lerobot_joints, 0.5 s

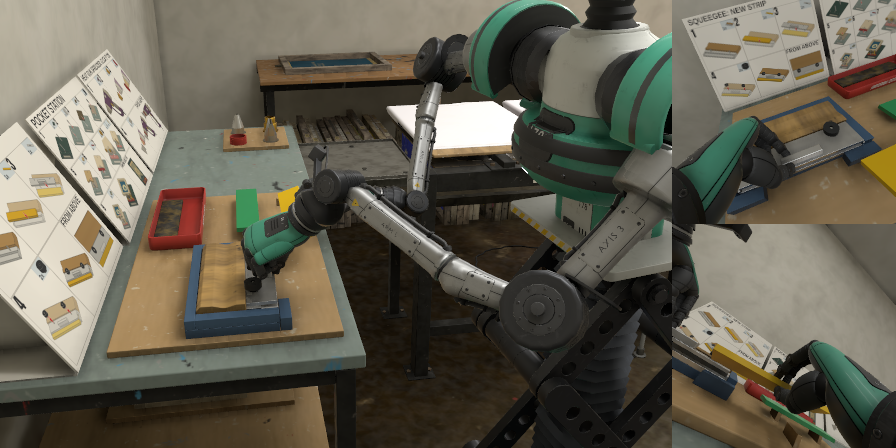R joints 24 83 -84 122 -77 -83 139, 398 -336 80, 91 -10 -40, 40 -5 92, 5, tips 15 36 124, 24 55 125, 7 56 125, -10 41 57, -22 41 52. L joints 40 6 -52 93 17 -69 60, 499 -134 65, -2 -42 -91, -99 10 -2, 1, tips 15 -35 125, 16 -57 126, 6 -45 65, -10 -43 57, -21 -41 52. Torso joints 324. Base. Camera 624 832 559, -22 -89 -40, -97 25 -1
{"right_j1.pos": 24.0, "right_j2.pos": 83.0, "right_j3.pos": -84.2, "right_j4.pos": 121.5, "right_j5.pos": -77.3, "right_j6.pos": -83.2, "right_j7.pos": 138.6, "right_grip.pos": 5, "right_thumb_x.pos": 14.6, "right_thumb_y.pos": 36.0, "right_thumb_z.pos": 123.6, "right_index_x.pos": 24.2, "right_index_y.pos": 55.0, "right_index_z.pos": 125.4, "right_middle_x.pos": 6.8, "right_middle_y.pos": 56.1, "right_middle_z.pos": 124.6, "right_ring_x.pos": -9.7, "right_ring_y.pos": 41.1, "right_ring_z.pos": 57.3, "right_little_x.pos": -21.6, "right_little_y.pos": 40.9, "right_little_z.pos": 51.9, "left_j1.pos": 40.4, "left_j2.pos": 6.1, "left_j3.pos": -52.4, "left_j4.pos": 92.8, "left_j5.pos": 17.3, "left_j6.pos": -68.9, "left_j7.pos": 59.9, "left_grip.pos": 1, "left_thumb_x.pos": 15.4, "left_thumb_y.pos": -34.8, "left_thumb_z.pos": 124.7, "left_index_x.pos": 15.9, "left_index_y.pos": -57.5, "left_index_z.pos": 126.1, "left_middle_x.pos": 6.5, "left_middle_y.pos": -44.7, "left_middle_z.pos": 64.9, "left_ring_x.pos": -10.3, "left_ring_y.pos": -42.7, "left_ring_z.pos": 57.4, "left_little_x.pos": -21.4, "left_little_y.pos": -41.4, "left_little_z.pos": 52.4, "t1.pos": 324.0, "forward.pos": 0.0, "left.pos": 0.0, "turn_left.pos": 0.0}

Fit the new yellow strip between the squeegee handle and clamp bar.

{"right_j1.pos": 29.7, "right_j2.pos": 62.6, "right_j3.pos": -88.4, "right_j4.pos": 121.1, "right_j5.pos": -77.6, "right_j6.pos": -88.0, "right_j7.pos": 119.2, "right_grip.pos": 0, "right_thumb_x.pos": 16.8, "right_thumb_y.pos": 47.7, "right_thumb_z.pos": 119.2, "right_index_x.pos": 22.4, "right_index_y.pos": 47.5, "right_index_z.pos": 122.7, "right_middle_x.pos": 5.8, "right_middle_y.pos": 50.8, "right_middle_z.pos": 122.3, "right_ring_x.pos": -10.7, "right_ring_y.pos": 42.1, "right_ring_z.pos": 56.2, "right_little_x.pos": -21.6, "right_little_y.pos": 41.9, "right_little_z.pos": 50.9, "left_j1.pos": 40.4, "left_j2.pos": 6.1, "left_j3.pos": -52.3, "left_j4.pos": 93.0, "left_j5.pos": 17.4, "left_j6.pos": -69.1, "left_j7.pos": 59.9, "left_grip.pos": 0, "left_thumb_x.pos": 17.4, "left_thumb_y.pos": -43.1, "left_thumb_z.pos": 122.4, "left_index_x.pos": 16.9, "left_index_y.pos": -50.6, "left_index_z.pos": 124.0, "left_middle_x.pos": 6.4, "left_middle_y.pos": -44.8, "left_middle_z.pos": 64.9, "left_ring_x.pos": -10.4, "left_ring_y.pos": -42.8, "left_ring_z.pos": 57.1, "left_little_x.pos": -20.9, "left_little_y.pos": -41.3, "left_little_z.pos": 52.7, "t1.pos": 322.9, "forward.pos": 0.1, "left.pos": 0.1, "turn_left.pos": 0.0}
